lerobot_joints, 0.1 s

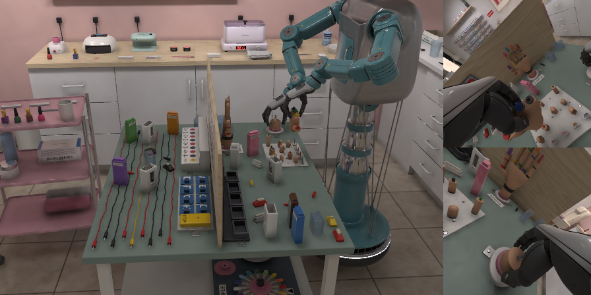R joints 66 9 -117 92 20 -72 112, 404 -6 51, -1 0 -100, 100 1 -1, 56, tips 15 11 124, 21 82 125, 4 82 125. L joints 66 69 -93 136 24 -68 82, 377 253 203, 0 0 -100, -100 0 0, 25, tips 14 -25 124, 21 -64 125, 4 -65 125. Torso joints 415. Base. Camera 765 1960 921, -5 -89 -45, -100 5 0
{"right_j1.pos": 66.3, "right_j2.pos": 9.5, "right_j3.pos": -116.9, "right_j4.pos": 91.7, "right_j5.pos": 20.3, "right_j6.pos": -71.7, "right_j7.pos": 111.5, "right_grip.pos": 58, "right_thumb_x.pos": 14.8, "right_thumb_y.pos": 11.5, "right_thumb_z.pos": 124.2, "right_index_x.pos": 21.5, "right_index_y.pos": 81.9, "right_index_z.pos": 125.4, "right_middle_x.pos": 3.5, "right_middle_y.pos": 82.2, "right_middle_z.pos": 125.5, "left_j1.pos": 65.6, "left_j2.pos": 69.2, "left_j3.pos": -93.4, "left_j4.pos": 136.0, "left_j5.pos": 23.8, "left_j6.pos": -68.1, "left_j7.pos": 81.9, "left_grip.pos": 26, "left_thumb_x.pos": 14.0, "left_thumb_y.pos": -24.9, "left_thumb_z.pos": 124.2, "left_index_x.pos": 20.6, "left_index_y.pos": -64.3, "left_index_z.pos": 125.3, "left_middle_x.pos": 4.0, "left_middle_y.pos": -64.6, "left_middle_z.pos": 125.0, "t1.pos": 415.4, "forward.pos": 0.0, "left.pos": 0.0, "turn_left.pos": 0.0}

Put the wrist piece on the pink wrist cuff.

{"right_j1.pos": 66.4, "right_j2.pos": 9.5, "right_j3.pos": -116.9, "right_j4.pos": 91.7, "right_j5.pos": 20.3, "right_j6.pos": -71.8, "right_j7.pos": 111.6, "right_grip.pos": 61, "right_thumb_x.pos": 15.2, "right_thumb_y.pos": 9.7, "right_thumb_z.pos": 124.2, "right_index_x.pos": 21.4, "right_index_y.pos": 83.5, "right_index_z.pos": 125.4, "right_middle_x.pos": 3.5, "right_middle_y.pos": 84.2, "right_middle_z.pos": 125.4, "left_j1.pos": 65.6, "left_j2.pos": 69.2, "left_j3.pos": -93.4, "left_j4.pos": 136.2, "left_j5.pos": 23.9, "left_j6.pos": -68.2, "left_j7.pos": 81.8, "left_grip.pos": 10, "left_thumb_x.pos": 15.5, "left_thumb_y.pos": -44.8, "left_thumb_z.pos": 118.5, "left_index_x.pos": 20.3, "left_index_y.pos": -52.5, "left_index_z.pos": 121.5, "left_middle_x.pos": 4.0, "left_middle_y.pos": -55.7, "left_middle_z.pos": 121.7, "t1.pos": 415.4, "forward.pos": 0.1, "left.pos": 0.2, "turn_left.pos": 0.0}
